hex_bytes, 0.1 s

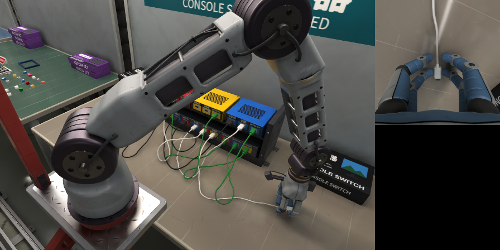R 334 665 459, 0 100 0, 28 0 96, 15, tips 18 -16 147, 18 15 147, -18 16 147, -18 -16 147. Base. Camera 1481, 1 59 80, 100 -2 0

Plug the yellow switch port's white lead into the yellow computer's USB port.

800800800800800800F548008168018007E87F780082D8028007D2802800800800
